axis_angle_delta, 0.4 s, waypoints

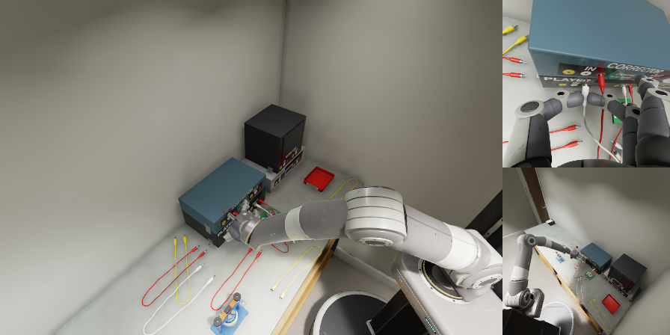R 609 -424 138, 15 -69 -70, -79 -52 34, 4, tips 0 -16 159, 30 94 177, 0 11 161, -30 93 177. Base. Camera 671 211 1017, -15 -73 -67, -98 20 -1

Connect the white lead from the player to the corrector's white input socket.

position: 0.0 -0.3 -0.3; rotation: -0.87 -0.46 0.17 3.1; gripper: 0.0; thumb: 0.0 1.2 -0.8; index: 0.0 -0.1 0.0; middle: 0.0 -1.9 -1.2; ring: 0.0 0.0 0.0
base: 0.0 0.0 0.0
